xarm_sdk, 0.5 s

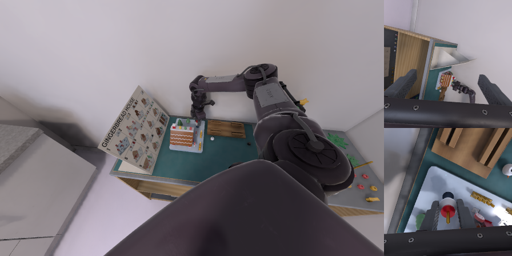R 523 -414 67, -1 0 -100, -97 25 1, 30. L 263 439 364, 66 -56 -50, 45 -23 86, 110. Base. Head -38 52. Camera 114 -45 712, 48 -38 -79, -61 -79 0
right.set_servo_cartesian([523.2, -414.3, 66.8, 179.6, -0.3, -104.4])
right.set_gripper_position(234)
left.set_servo_cartesian([263.0, 439.3, 364.5, 120.2, 5.8, 53.1])
left.set_gripper_position(850)
base.move(0.0, 0.0, 0.0)
head.move(-37.9, 52.0)

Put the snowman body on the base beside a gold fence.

right.set_servo_cartesian([523.3, -415.1, 57.2, 179.9, -0.3, -104.3])
right.set_gripper_position(1)
left.set_servo_cartesian([262.1, 438.8, 364.9, 120.1, 5.7, 53.1])
base.move(0.0, -0.1, 0.0)
